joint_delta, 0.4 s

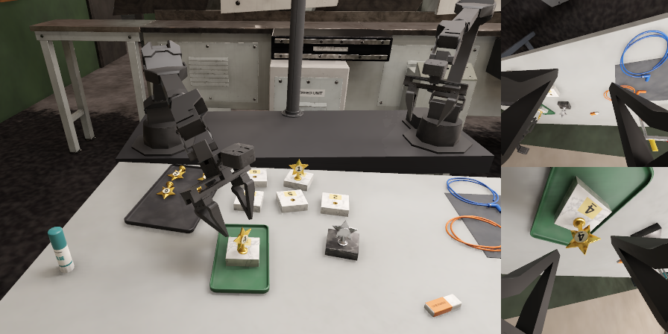R joints 20 41 56 20 55 -36, 641 -202 88, 35 42 -84, -75 66 2, 66. L joints 37 -23 125 0 58 2, 302 286 162, 29 -22 -93, 58 81 -1, 66. Camera 1206 -180 526, -87 0 -49, 1 100 0

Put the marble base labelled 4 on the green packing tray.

R492401604510496481500
